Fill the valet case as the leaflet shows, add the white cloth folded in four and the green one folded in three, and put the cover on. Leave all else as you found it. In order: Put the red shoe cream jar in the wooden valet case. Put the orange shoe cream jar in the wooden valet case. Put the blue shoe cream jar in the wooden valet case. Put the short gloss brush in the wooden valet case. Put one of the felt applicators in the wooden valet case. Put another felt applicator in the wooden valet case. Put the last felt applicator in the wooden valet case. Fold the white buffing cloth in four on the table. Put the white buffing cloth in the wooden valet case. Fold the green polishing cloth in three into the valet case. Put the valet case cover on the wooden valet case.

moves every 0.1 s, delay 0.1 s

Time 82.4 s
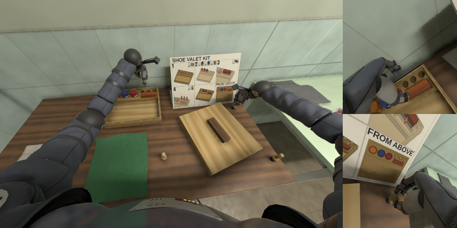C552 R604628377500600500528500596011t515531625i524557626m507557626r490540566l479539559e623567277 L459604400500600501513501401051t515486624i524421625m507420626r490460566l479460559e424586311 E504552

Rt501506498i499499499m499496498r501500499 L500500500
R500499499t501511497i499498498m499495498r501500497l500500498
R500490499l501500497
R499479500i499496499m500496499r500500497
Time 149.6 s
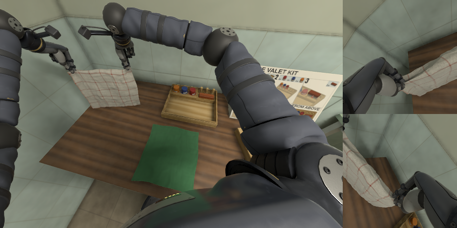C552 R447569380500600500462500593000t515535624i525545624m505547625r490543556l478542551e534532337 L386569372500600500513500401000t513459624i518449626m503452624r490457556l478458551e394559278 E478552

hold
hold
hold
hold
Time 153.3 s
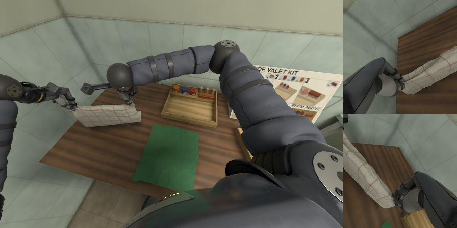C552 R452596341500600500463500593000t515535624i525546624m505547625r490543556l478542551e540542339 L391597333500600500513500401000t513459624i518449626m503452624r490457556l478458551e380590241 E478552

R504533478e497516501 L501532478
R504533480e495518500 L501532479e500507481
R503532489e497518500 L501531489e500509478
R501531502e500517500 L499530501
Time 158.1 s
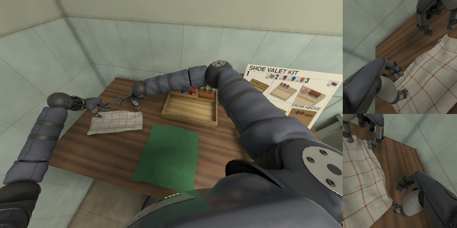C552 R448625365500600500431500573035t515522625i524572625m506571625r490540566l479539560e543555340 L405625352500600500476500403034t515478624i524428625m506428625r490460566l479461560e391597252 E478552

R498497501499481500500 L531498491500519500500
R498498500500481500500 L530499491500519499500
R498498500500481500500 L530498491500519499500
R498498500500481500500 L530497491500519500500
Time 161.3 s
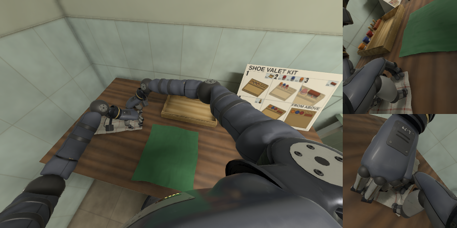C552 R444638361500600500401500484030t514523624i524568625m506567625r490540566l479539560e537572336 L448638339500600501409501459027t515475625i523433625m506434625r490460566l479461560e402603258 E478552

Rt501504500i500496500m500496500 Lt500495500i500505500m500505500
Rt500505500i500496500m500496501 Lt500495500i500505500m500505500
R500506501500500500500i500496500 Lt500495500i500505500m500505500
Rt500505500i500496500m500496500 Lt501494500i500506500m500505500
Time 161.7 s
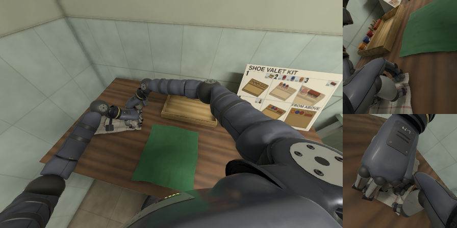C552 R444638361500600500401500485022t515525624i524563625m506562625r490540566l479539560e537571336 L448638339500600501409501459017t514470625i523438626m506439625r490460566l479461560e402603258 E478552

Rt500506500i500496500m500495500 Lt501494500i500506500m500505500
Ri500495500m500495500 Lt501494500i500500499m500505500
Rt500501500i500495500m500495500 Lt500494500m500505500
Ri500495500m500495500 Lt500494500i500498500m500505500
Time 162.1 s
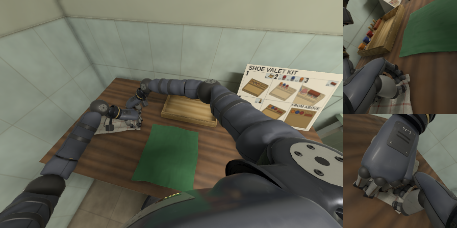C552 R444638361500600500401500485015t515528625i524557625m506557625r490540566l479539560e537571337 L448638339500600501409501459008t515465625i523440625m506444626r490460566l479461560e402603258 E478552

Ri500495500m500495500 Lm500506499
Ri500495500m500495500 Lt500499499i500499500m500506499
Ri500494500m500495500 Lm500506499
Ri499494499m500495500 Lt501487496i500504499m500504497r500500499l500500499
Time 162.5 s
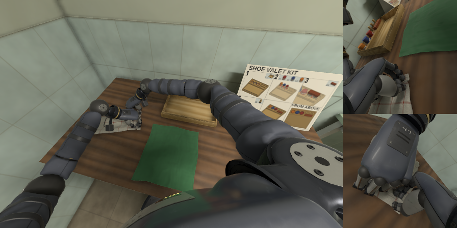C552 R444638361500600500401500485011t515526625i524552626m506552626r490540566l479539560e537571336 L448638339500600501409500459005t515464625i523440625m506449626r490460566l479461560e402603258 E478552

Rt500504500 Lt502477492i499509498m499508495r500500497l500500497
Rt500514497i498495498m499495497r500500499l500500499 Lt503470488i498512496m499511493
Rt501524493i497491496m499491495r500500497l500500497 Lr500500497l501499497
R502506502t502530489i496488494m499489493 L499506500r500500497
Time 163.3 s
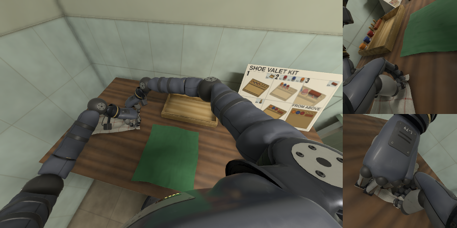C552 R444634360500600500401500485000t515534624i522550625m504548624r490540561l479540555e538568336 L447634338500600500409500459000t515459624i523444624m508447625r490460559l479460554e401602258 E478552

R497482499m501489494l500500498 L497483498r500499498l500499498
R497487500r500501497l500500498 L497487499l500499498
R498493501t503524491l500501498 L498493500r500499499
Ri498486494l500501498 L499498500r499499499
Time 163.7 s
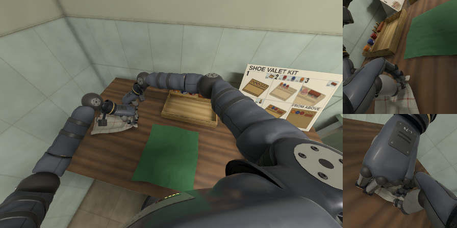C552 R442628360500600500401500485000t516534624i521549625m506548625r490540558l479540553e537566337 L446628338500600500409500459000t515459624i523444624m508447625r490459557l478459551e399600259 E478552

Rt502525490m498488493r500501499
Rl500501499 Lr500499499
Rt501526490m498486493r500501499 Lr500498499
R500500500t501527490r499501499
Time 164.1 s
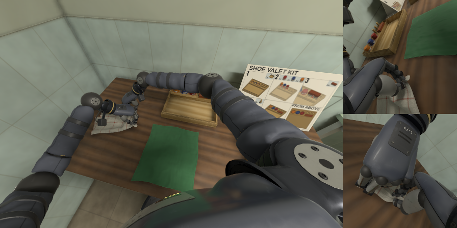C552 R442628360500600500401500485000t517533624i526547625m507549626r490541557l478542551e537566337 L446628338500600500409500459000t515459624i523444624m508447625r490458556l478458551e399600259 E478552

Rr499501499
Rr500502499
hold
R499493500r500501500 L499494499
R497482500500500499500 L496483499500500499500
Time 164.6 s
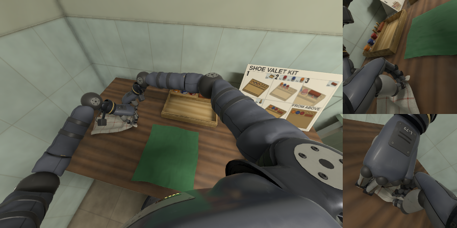C552 R442628360500600500401500485000t517533624i526547625m505548626r490543556l478542551e537565337 L446628338500600500409500459000t515459624i523444624m508447625r490457556l478458551e399599259 E478552

R494468499 L493468499
R491456498501500499500e495474503 L492457498501500499500
R490449498501500498500e492468502 L491450497501500498500
R490446498501500498500e489466501 L489447497
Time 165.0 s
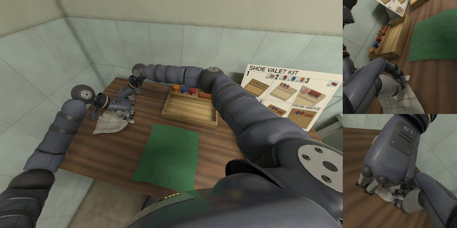C552 R439613360501600501401502485000t517533624i526547625m505548626r490543556l478542551e535555338 L443613338502600501409502459000t515459624i523444624m508447625r490457556l478458551e395593262 E478552

R490445499501499498500 L490445498501500499500
R491445500501499498500 L492445499501500498500
R497445502501500498500 L497446501501500498500
R507447504502500497500e498469497 L507448503501500497500
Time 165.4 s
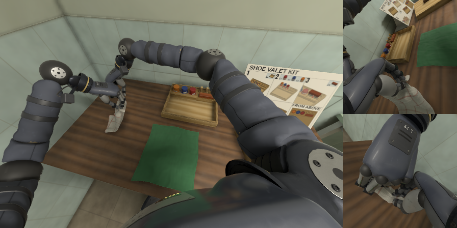C552 R435588359504600502401505484000t517533624i526547625m505548626r490543556l478542551e531541337 L439588337504600503409505459000t515459624i523444624m508447625r490457556l478458551e393582268 E478552

R520452509502500497500e507471499 L520453508501500497500
R533460514502500496500e518477500 L533461512502500496500
R542469517502500496500e524482502 L542469515502500496500
R546474518503500495500e529485501 L546474517503500496500
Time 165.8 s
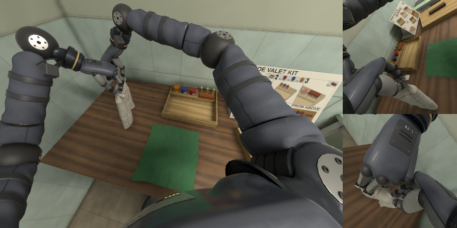C552 R446569364510599506402510485000t517533624i526547625m505548626r490543556l478542551e537531337 L449569342510599506409511460000t515459624i523444624m508447625r490457556l478458551e399573278 E478552

R547478518503499495500e529488501 L546478517503499496500e517480519
R545479517502499496500e527489500 L545480516503499496500e516479517
R538482514502500496500 L538482513502500496500e518485514
R529487511 L529487510502500496500
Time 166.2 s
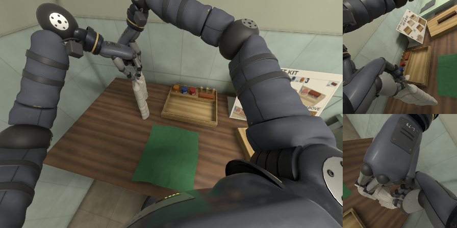C552 R465559371515598509403517485000t517533624i526547625m505548626r490543556l478542551e549526337 L469560349515598509410518460000t515459624i523444624m508447625r490457556l478458551e408565286 E478552

R518493507501500498500 L518493507
R508498504 L507498503
hold
hold
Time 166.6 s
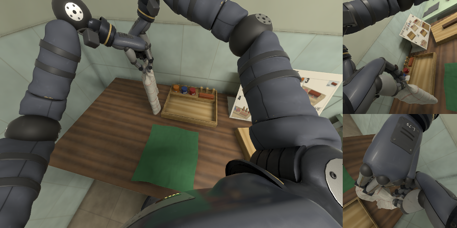C552 R472556373517598510403519485000t517533624i526547625m505548626r490543556l478542551e551525337 L475556351518598510411520460000t515459624i523444624m508447625r490457556l478458551e411563288 E478552

hold
hold
hold
hold
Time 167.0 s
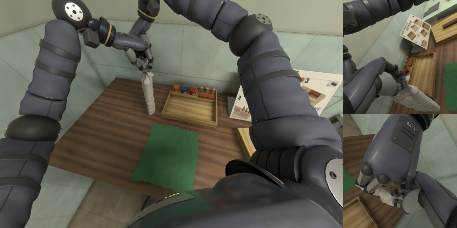C552 R472556373518598510403519485000t517533624i526547625m505548626r490543556l478542551e551525337 L475556351518598511411521460000t515459624i523444624m508447625r490457556l478458551e411564288 E478552

hold
B494500504
B483500513
L501500497 B469499525
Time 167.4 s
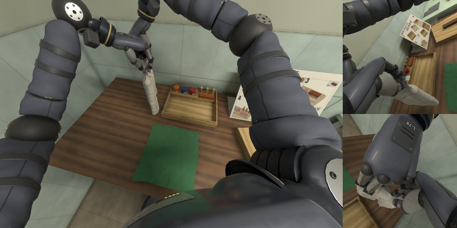C552 R472557373518598510403519485000t517533624i526547625m505548626r490543556l478542551e551525335 L475557351518598510411521460000t515459624i523444624m508447625r490457556l478458551e411563285 E478552

R500497494 L500498493 B457499535
R499496492 B448498541
R501496494501499500500 B442498546
R501498498 B440497547
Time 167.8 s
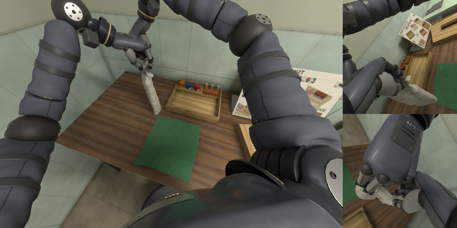C552 R472557373518598510403519485000t517533624i526547625m505548626r490543556l478542551e552525336 L475557351518598510411521460000t515459624i523444624m508447625r490457556l478458551e411564287 E478552

B441497545
B446498541
B454498534
B466499527
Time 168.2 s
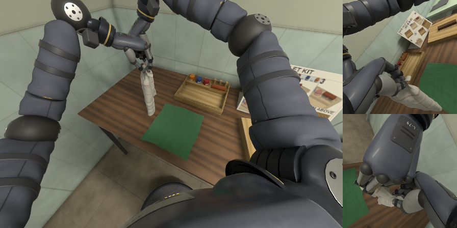C552 R471556373518598511403519484000t517533624i526547625m505548626r490543556l478542551e550525336 L475556351518598511411521460000t515459624i523444624m508447625r490457556l478458551e411564285 E478552

B479499516
R501503505 L500504505 B493500506
B508500507
B524500516
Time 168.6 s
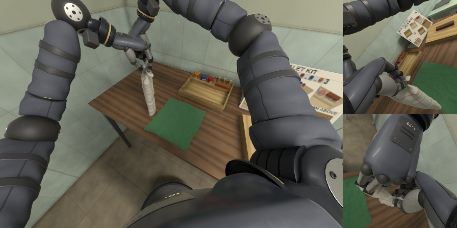C552 R472556373518598511403519485000t517533624i526547625m505548626r490543556l478542551e550525339 L475556352518598511411521460000t515459624i523444624m508447625r490457556l478458551e410564289 E478552

R498502504 B538501528
R495502503 L495502502 B548501537
R494503503 B554502541
B554502540
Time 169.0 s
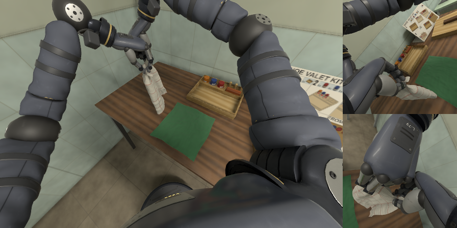C552 R471556373518598511403519484000t517533624i526547625m505548626r490543556l478542551e548525341 L475557351518598511411521460000t515459624i523444624m508447625r490457556l478458551e408564289 E478552

R500500500 B549502536
B539501527
B525501518
R503497497 L503498496 B510500507
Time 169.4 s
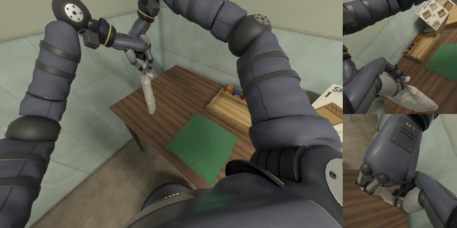C552 R471557373518598510403520484000t517533624i526547625m505548626r490543556l478542551e551525337 L475557351518598510411521460000t515459624i523444624m508447625r490457556l478458551e411564287 E478552

B502500496
B502500484
B504500472
R501502504 L501501503 B506500463
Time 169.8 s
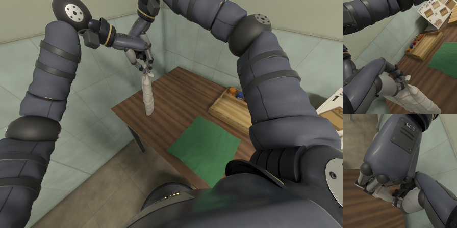C551 R471556374518598511403519484000t517533624i526547625m505548626r490543556l478542551e552525338 L475556352518598511411521460000t515459624i523444624m508447625r490457556l478458551e411564291 E478552

R501504505 B508500455
R502501501500501500500 B510500447
L503499498 B511500439
R502499499t501528489 B512499432
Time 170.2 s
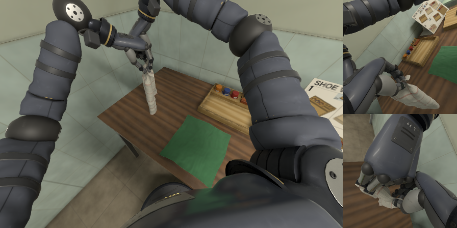C552 R472557373518598511403520485000t517533624i526547625m505548626r490543556l478542551e555525336 L476557351518598511411521460000t515459624i523444624m508447625r490457556l478458551e413564291 E478552

B513499427
R501501502 B513499424
B514499423
B514499421
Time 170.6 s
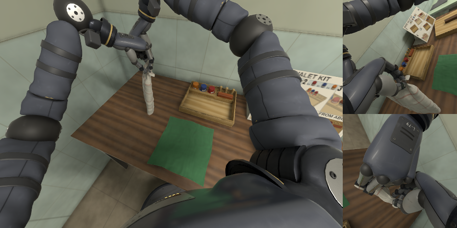C552 R472557373518598510403519485000t517533624i526547625m505548626r490543556l478542551e555525336 L476557351518598511411521460000t515459624i523444624m508447625r490457556l478458551e413564291 E478552

L501499498 B514499421
B513499423
B513499427
B512499432
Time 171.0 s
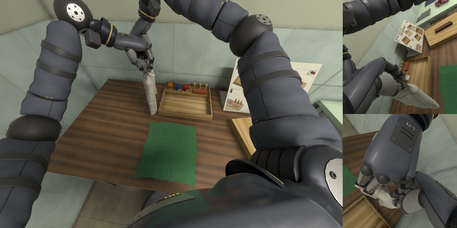C552 R472557373518598510403519485000t517533624i526547625m505548626r490543556l478542551e555525336 L476557351518598511411521460000t515459624i523444624m508446625r490457556l478458551e413564291 E478552

B511499438
B510499445
R499499499 L499499498 B509500453
B507500463
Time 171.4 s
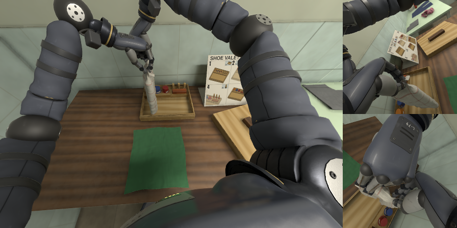C552 R472557373518598510403519485000t516533624i526547625m505548626r490543556l478542551e553525337 L476557351518598511411520460000t515459624i523444624m508446626r490457556l478458551e412564290 E478552

B505500472
B503500482
R499499499 L498499498 B501500492
R498499499
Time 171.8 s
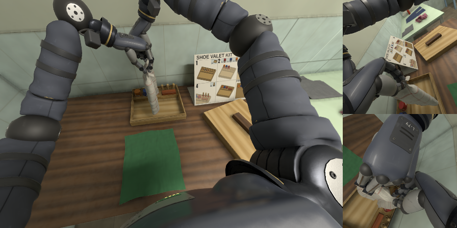C552 R472557373518598510403519485000t516533624i526547625m505548626r490543556l478542551e552525337 L476557351518598511411520460000t515459624i523444624m508446626r490457556l478458551e411564288 E478552

hold
R499500500
R501500501500499500500
hold
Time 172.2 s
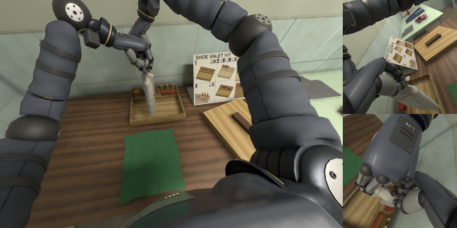C552 R472556373518598511403519485000t516533624i526547625m505548626r490543556l478542551e551525337 L476557351518598511411521460000t515459624i523444624m508446626r490457556l478458551e411564288 E478552

R500500500
hold
hold
hold
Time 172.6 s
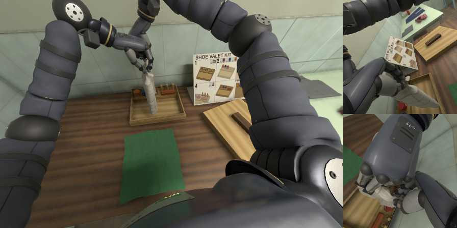C552 R472556373518598511403519485000t516533624i526547625m505548626r490543556l478542551e551525337 L475557351518598511411521460000t515459624i523444624m508446626r490457556l478458551e411564288 E478552

hold
hold
hold
hold
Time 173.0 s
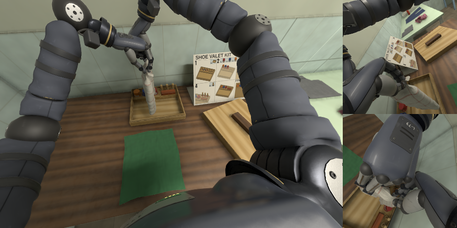C552 R472556373518598511403519485000t516533624i526547625m505548626r490543556l478542551e551526337 L475557351518598511411521460000t515459624i523444624m508446626r490457556l478458551e411564288 E478552

hold
hold
hold
hold
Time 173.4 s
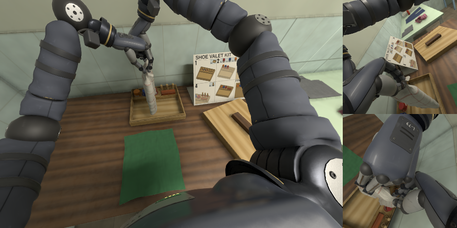C552 R472556373518598511403519485000t516533624i526547625m505548626r490543556l478542551e551526337 L475557351518598511411521460000t515459624i523444624m508446626r490457556l478458551e411564288 E478552

hold
hold
hold
hold
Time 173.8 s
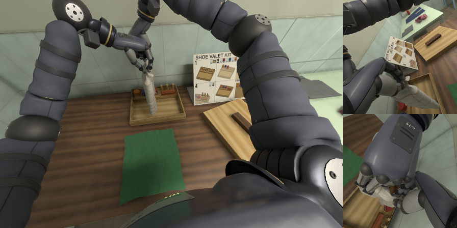C552 R472556373518598511403519485000t516533624i526547625m505548626r490543556l478542551e551526337 L475557351518598511411521460000t515459624i523444624m508446626r490457556l478458551e411564288 E478552

hold
hold
Le496496499
Le486485496
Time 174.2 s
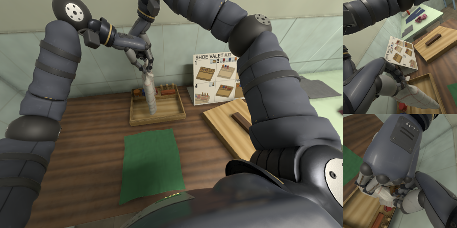C552 R472556373518598511403519485000t516533624i526547625m505548626r490543556l478542551e551526337 L475557351518598511411521460000t515459624i523444624m508446626r490457556l478458551e411564288 E478552

Le479476493
Le478472491
L500500499e481471491
Re501499499 Le484469491
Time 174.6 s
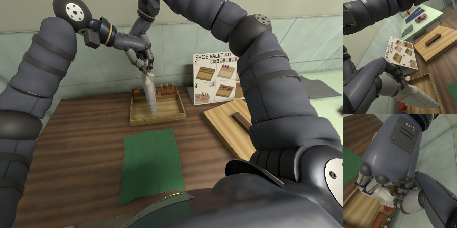C552 R472557373518598511403519485000t516533624i526547625m505548626r490543556l478542551e551525337 L476557351518598511411520460000t515459624i523444624m508446626r490457556l478458551e402552284 E478552

Le486467491
Re499502500 Le489468491
R500499500 Le492469491
Le495471492
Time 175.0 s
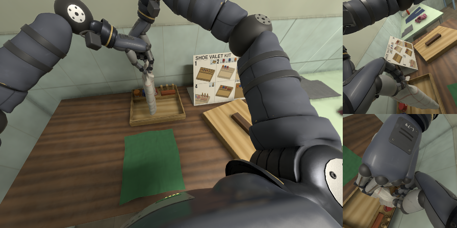C552 R472557373518598511403519485000t516533624i526547625m505548626r490543556l478542551e551526337 L476557351518598511411520460000t515459624i523444624m508446626r490457556l478458551e397538281 E478552

Le497467491
L500500499e499468491
Le501477494
hold
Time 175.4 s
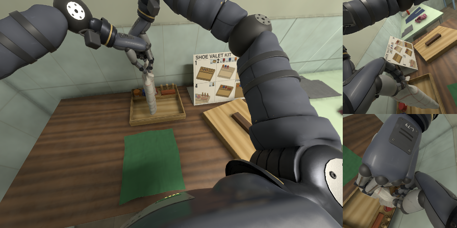C552 R472556373518598511403519485000t516533624i526547625m505548626r490543556l478542551e551525337 L476557351518598511411521460000t515459624i523444624m508446626r490457556l478458551e397528278 E478552

hold
hold
hold
hold
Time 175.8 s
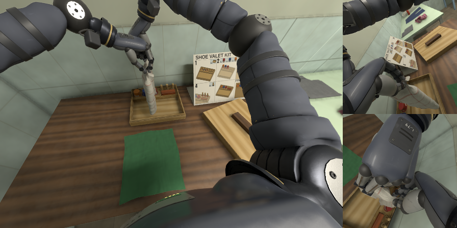C552 R472556373518598511403519485000t516533624i526547625m505548626r490543556l478542551e551525337 L476557351518598511411521460000t515459624i523444624m508446626r490457556l478458551e397526277 E478552

hold
R511502504 L510501504
R523504509 L522503509e517497512
R537505515 L537505514e527497517
R546506518500500499500 L546506517500500499500e535499521
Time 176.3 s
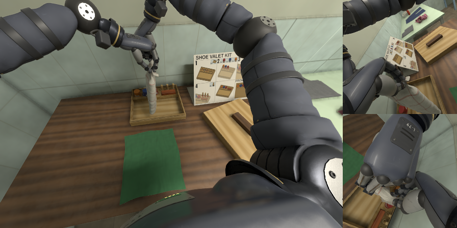C552 R481558377518598511403519485000t516533624i526547625m505548626r490543556l478542551e558527337 L484558355518598511411521460000t515459624i523444624m508446626r490457556l478458551e404525282 E478552

R548507519 L548507518e539501521
R544506518501499499500 L545506517
R535504514 L535505513
R525503510 L525503508501499499500
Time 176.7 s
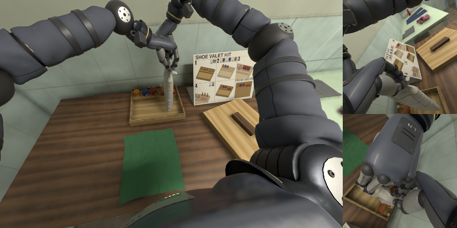C552 R499560384519598512403520484000t516533624i526547625m505548626r490543556l478542551e569530336 L502560362519598511411521460000t515459624i523444624m508446626r490457556l478458551e420526290 E478552

R512501505 L513501504
hold
hold
R499500500
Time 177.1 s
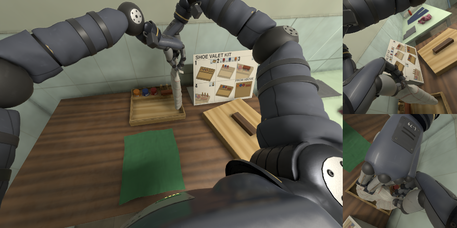C552 R502561386519597512403521484000t516533624i526547625m505548626r490543556l478542551e571531336 L506561364519597512412523459000t515459624i523444624m508446626r490457556l478458551e423527291 E478552

hold
hold
hold
hold
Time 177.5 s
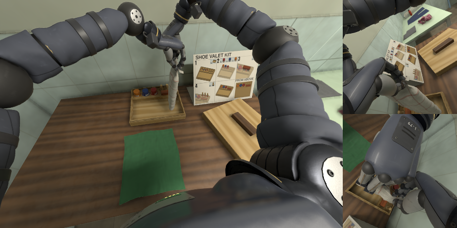C552 R502561386519597512403521484000t516533624i526547625m505548626r490543556l478542551e571531336 L506561364519597512412523459000t515459624i523444624m508446626r490457556l478458551e422527291 E478552

hold
hold
hold
hold
